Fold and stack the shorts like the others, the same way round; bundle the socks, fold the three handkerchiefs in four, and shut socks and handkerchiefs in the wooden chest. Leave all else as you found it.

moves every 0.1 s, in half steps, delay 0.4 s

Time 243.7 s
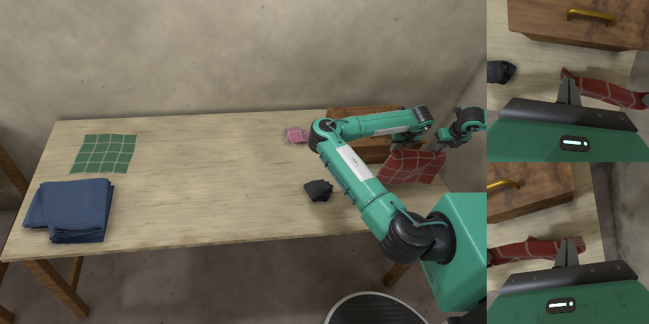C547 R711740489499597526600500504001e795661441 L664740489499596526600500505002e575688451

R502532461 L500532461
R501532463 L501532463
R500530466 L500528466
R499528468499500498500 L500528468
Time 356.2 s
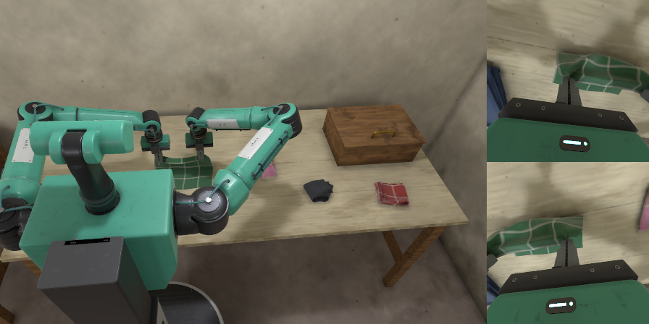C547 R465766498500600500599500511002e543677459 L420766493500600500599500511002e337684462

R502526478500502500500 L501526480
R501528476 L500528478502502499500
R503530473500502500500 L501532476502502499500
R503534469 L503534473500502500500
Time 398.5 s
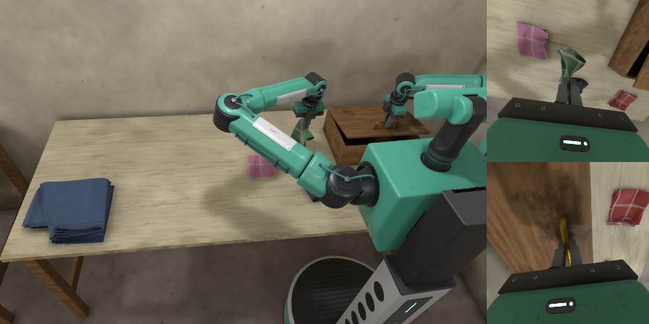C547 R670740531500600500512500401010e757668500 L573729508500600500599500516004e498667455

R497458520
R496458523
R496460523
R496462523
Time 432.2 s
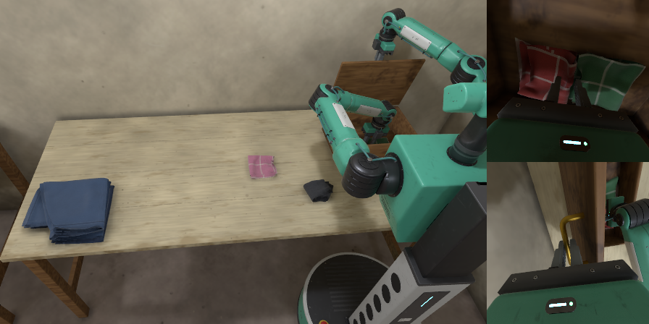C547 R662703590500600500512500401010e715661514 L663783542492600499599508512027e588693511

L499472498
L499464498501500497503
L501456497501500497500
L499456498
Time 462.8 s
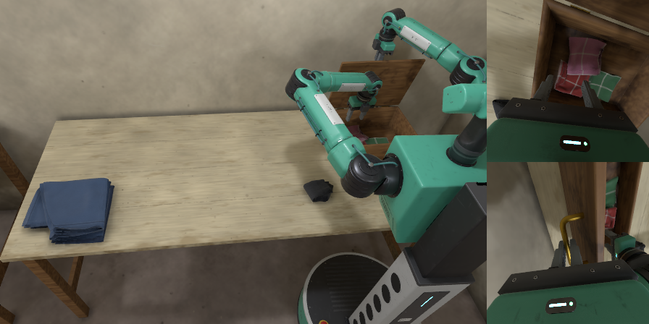C547 R662703590500600500512500401010e715661514 L639748549498600510597500524066e562672502

L457490439496468500500e453492471
L458494441496468500507e457498471
L461498442498466501500
L463504441498466501505
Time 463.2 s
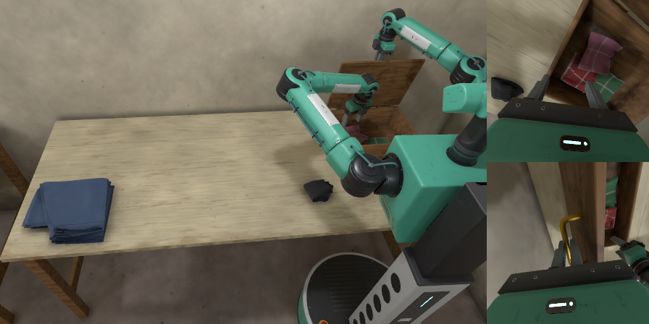C547 R662703590500600500512500401010e715661514 L631745538497600507588499547080e553668497

L464512441496466501500
L464516441497466503507
L464520441497466503500
L464522441496466501505
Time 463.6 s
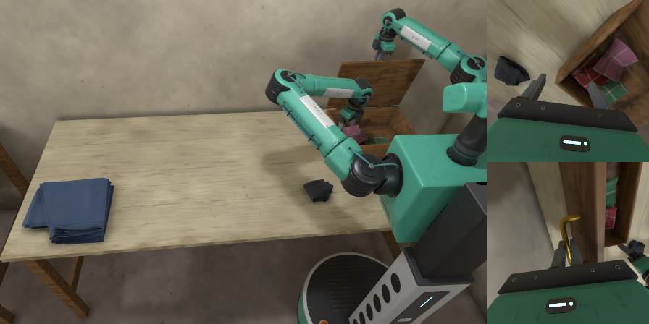C547 R662703590500600500512500401010e715661514 L621745523496600504571500570092e540666489

L466526440496466501500e471510475
L468528439497468503506
L471530441497468503500
L471530441498466501500
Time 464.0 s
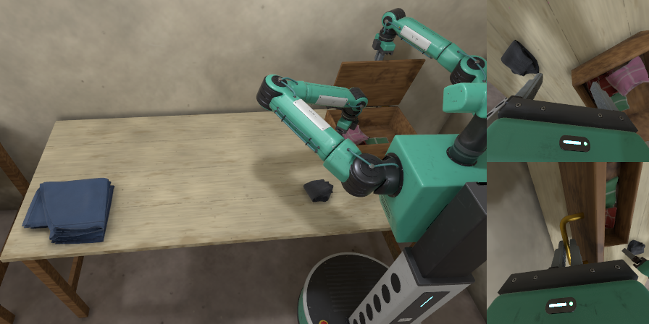C547 R662703590500600500512500401010e715661514 L614749512495600501554502584104e534667484

L473532440499468503500
L475536439499470503500
L477542440499470503500e478522481
L477544440501472502500
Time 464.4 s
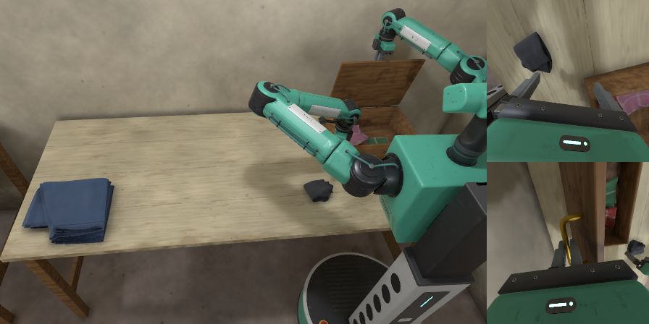C547 R662703590500600500512500401010e715661514 L607755500494600497531505595110e528670478

L481544445501472502500
L485542450501472502500
L491538459503478501500
L494534468504484500500
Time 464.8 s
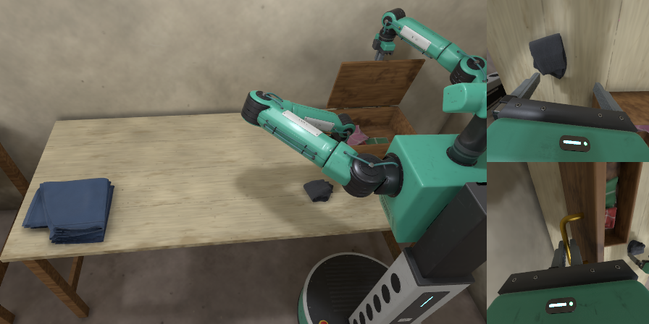C547 R662703590500600500512500401010e715661514 L601764487493600495508505600110e522675473

L496530474507486502500e490536491
L498526479507486502500e489544489
L499516487504492500500
hold
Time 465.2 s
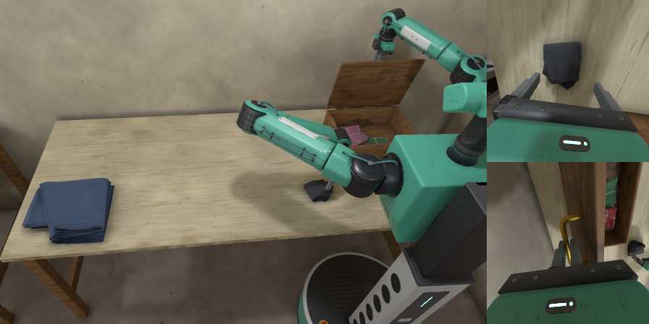C547 R662703590500600500512500401010e715661514 L598774477493600496488503599110e518684468

hold
L498508494500498500500
L492520490499496498500
L491524488501496497500
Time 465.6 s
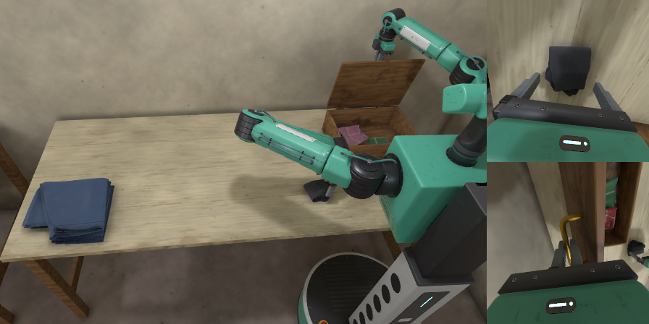C547 R662703590500600500512499401010e715661514 L598778474493600499482500598110e516690466

L494524490501496497500
L500526494
L501526497
L502526499
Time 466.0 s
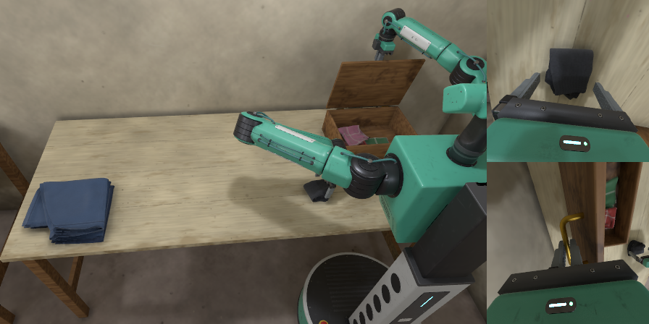C547 R662703590500600500512499401010e715661514 L596781473494600498480500598110e515691465

L501524497e505522502
L503520497e499522498
L502512499e498520494
L502506499
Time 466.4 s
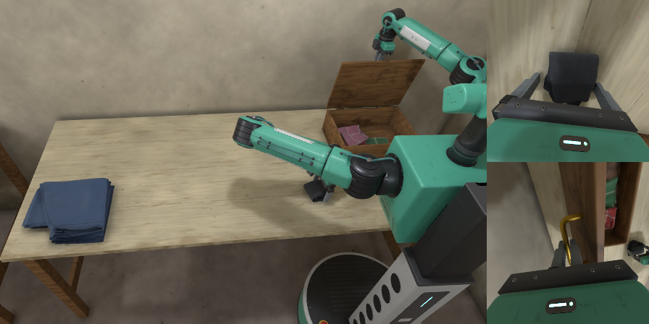C547 R662703590500600500512499401010e715661514 L596787473495600498479500598110e515695464

L501500497
hold
L501498497500500500492
hold
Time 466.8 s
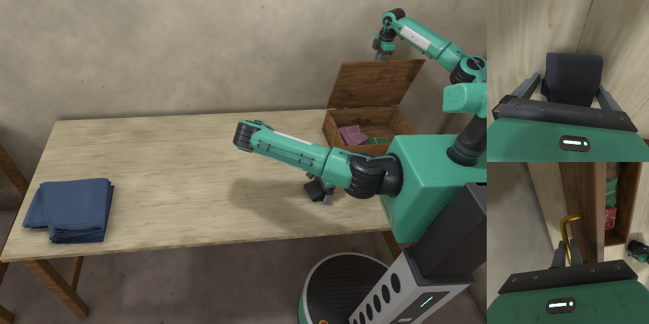C547 R662703590500600500512500401010e715661514 L596791473495600499479500598110e515699464

hold
L501498497500500500492
hold
hold
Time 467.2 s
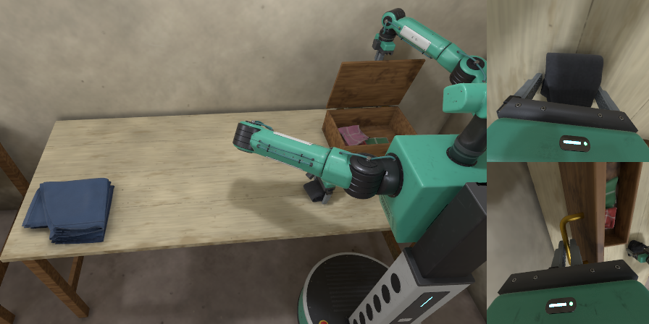C547 R662703590500600500512500401010e715661514 L596791473495600498479500598102e515700463

hold
L502498499501500502492
hold
hold
hold
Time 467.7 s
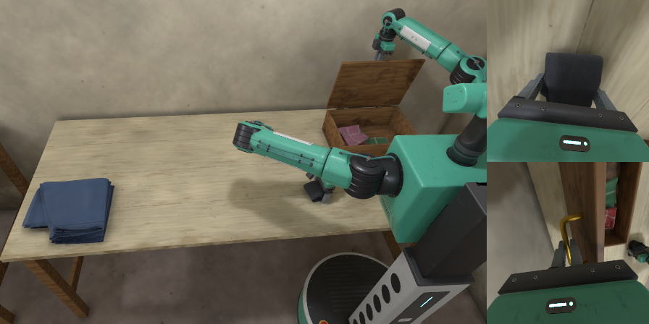C547 R662703590500600500512500401010e715661514 L596791473495600498479501598094e515700463

L501498497502500499492
hold
hold
hold
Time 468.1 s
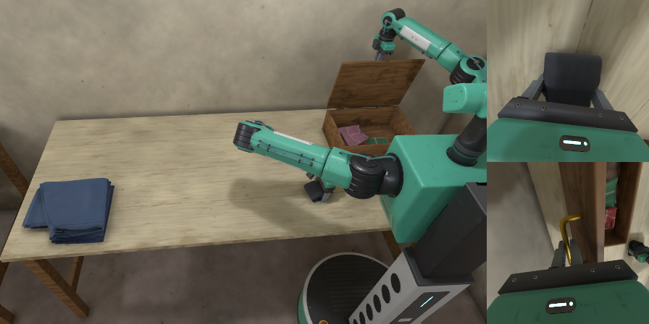C547 R662703590500600500512500401010e715661514 L596791473494600499479500598086e515700464

L501498497500500500491
hold
hold
hold
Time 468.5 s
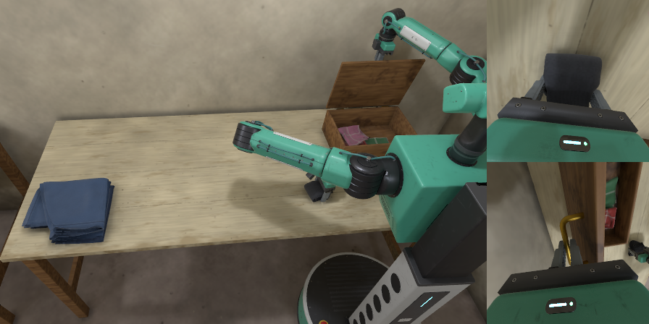C547 R662703590500600500512500401010e715661514 L596791473495600499479500598078e515700463

L502500499500500500492
hold
L501498497
hold
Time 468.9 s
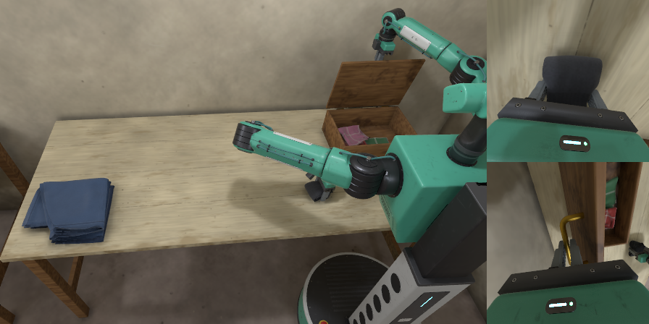C547 R662703590500600500512500401010e715661514 L596791473495600499479500598069e515700463

hold
L501498497500500500492
hold
hold
L502498499500500500492
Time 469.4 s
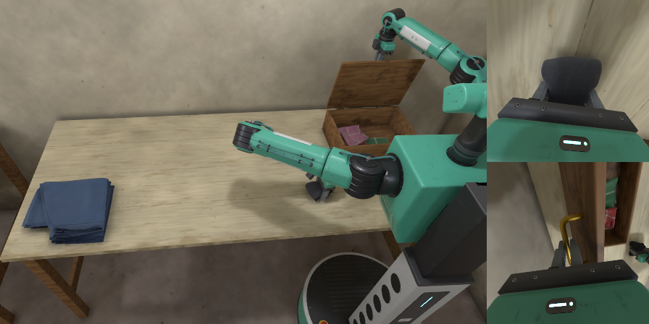C547 R662703590500600500512500401010e715661514 L596791473495600499479500598061e515700463

hold
hold
hold
hold
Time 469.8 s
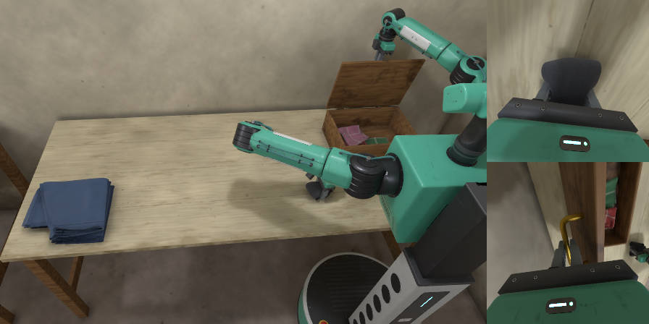C547 R662703590500600500512500401010e715661514 L596791472495600499479500598053e515700463

L503498497501500502494
hold
L501498497500500500500
L499498498500500500494
hold
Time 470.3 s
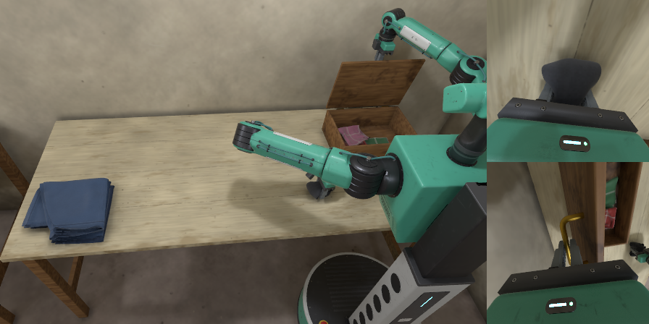C547 R662703590500600500512500401010e715661514 L596791473495600499479500598040e515700463

hold
L501500497500500500494
hold
L501498497
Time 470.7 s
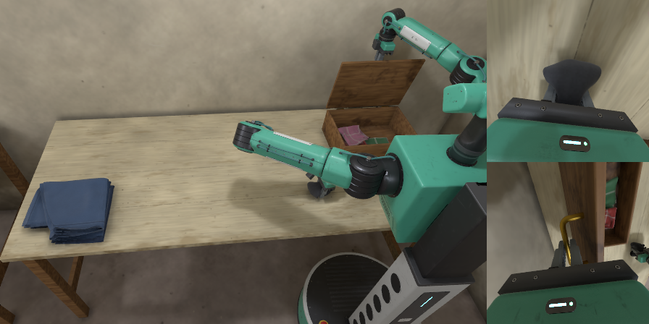C547 R662703590500600500512500401010e715661514 L596791473495600499479500598034e515700463

L502496499
L502494499
L502490499
L502486499
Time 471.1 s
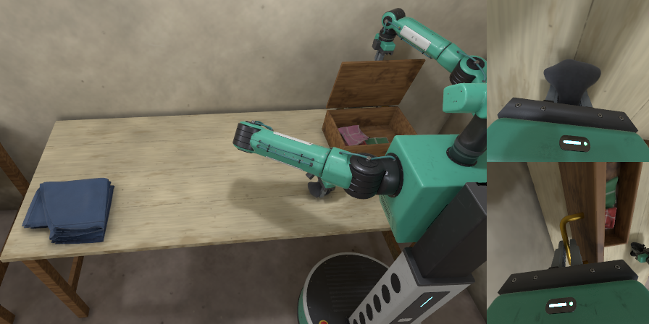C547 R662703590500600500512500401010e715661514 L596791473495600499479500598029e515700463

L503480501
L503472501
L503466503497500499500
L505460507
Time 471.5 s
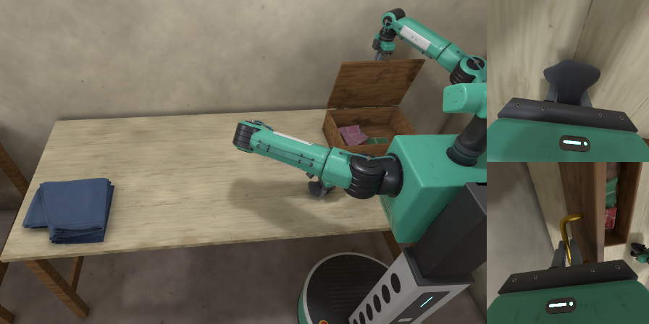C547 R662703590500600500512500401010e715661514 L596790473495600499479500598029e515699463

L505454507
L505454507
L503472503
L502490499
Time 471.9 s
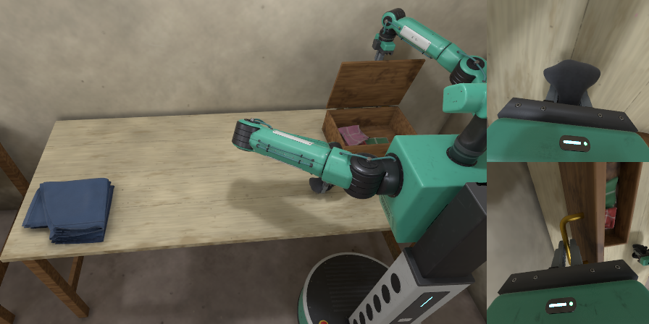C547 R662703590500600500512500401010e715661514 L596784474495600498479501598029e514697462

L501498497
hold
hold
L503494501
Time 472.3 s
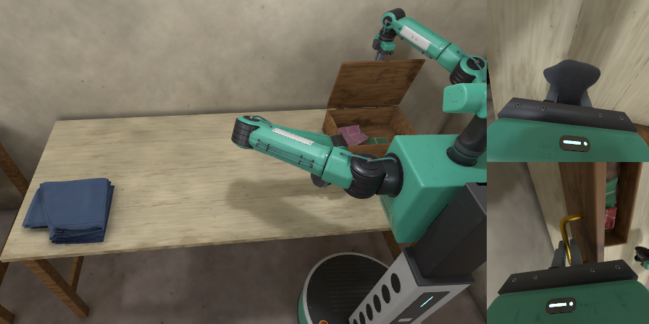C547 R662703590500600500512500401010e715661514 L597777475495600497479502598029e513693462

L504472516e504476509
L508448531499500498500
L512438538497502499500
L515442539497502499500
L517448539
L519452540499500498500
L525456542501502497500
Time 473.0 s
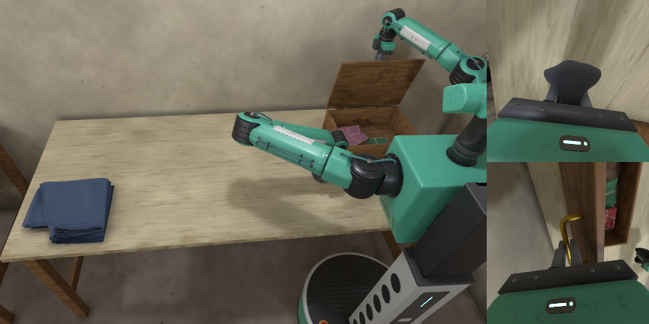C547 R662703590500600500512500401010e715661514 L597771479496600497479502598029e514689462

L527460543504502499500
L532460544506502500500
L538460543e535472542
L543464546504500500500
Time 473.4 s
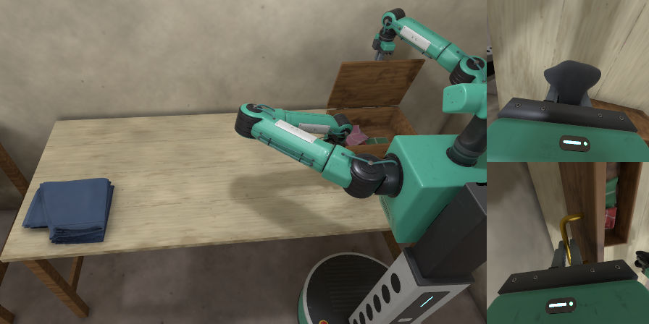C547 R662703590500600500512500401010e715661514 L601760488497600496480504598029e516683466

L546470547506500500500
L545480545506502500500
L546486547506502500500
L549492545506502500500
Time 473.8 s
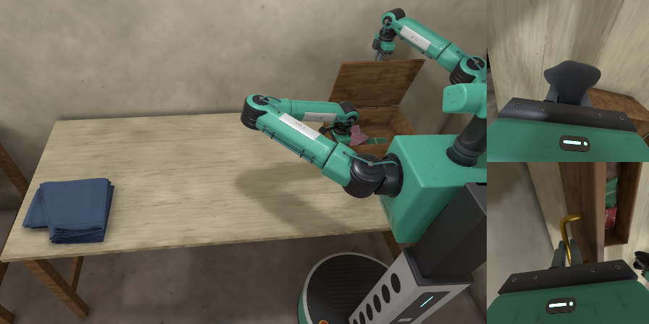C547 R662703590500600500512500401010e715661514 L608750499497600499481501598029e524676476

L551496545
L554498546504502500500
L556498547506502500500e554496541
L558498546506502500500e558496540
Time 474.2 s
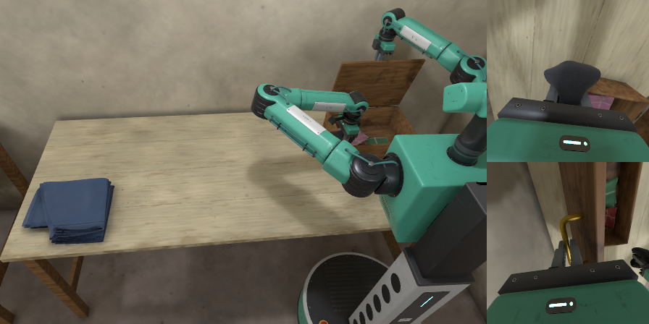C547 R662703590500600500512500401010e715661514 L618747510497600503482497598029e533675485

L560498545506502500500e557502538
L563498547506502498500e561504537
L563498547506500498500
L560496545506500500500
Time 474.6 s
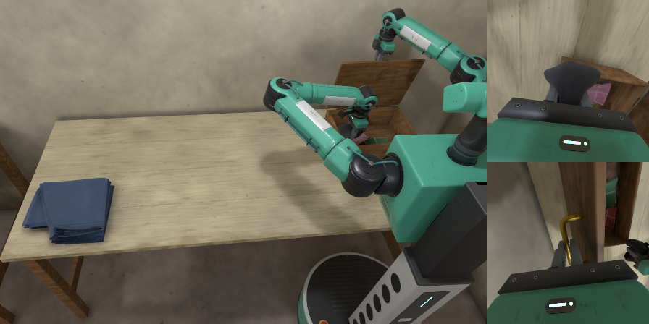C547 R662703590500600500511500401010e715661514 L629747521497600506483493598029e545674494

L560498545506502500500
L560498545506502500500
L560498545506502500500
L562502545
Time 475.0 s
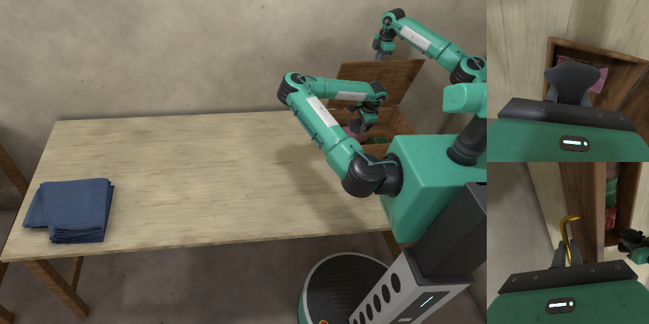C547 R662703590500600500511499401010e715661514 L642747532498599510484490598029e559674502

L562506545504502500500
L565512548506502500500
L565518548506500500500
L562524545506500500500
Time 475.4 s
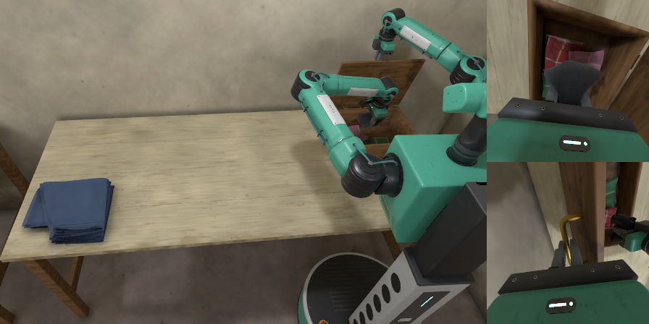C547 R662703590500600500511499401010e715661514 L654747541498599513485487598029e569675506

L559526542506502500500
L550528536506502500500
L540530532506502500500
L532530526
